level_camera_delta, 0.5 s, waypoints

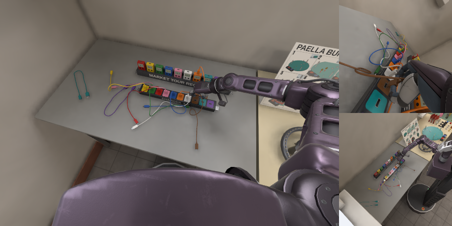R 137 578 388, -7 98 16, -95 -12 28, 6, tips 14 26 91, 15 50 92, 5 37 52, -9 36 47, -19 35 42. Base. Head 0 63. Camera 1432, 0 89 45, 100 0 0

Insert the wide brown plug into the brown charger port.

R499508501501500500494t502521488i504480486m500500500r500500500l500500500 B500500500 E501500
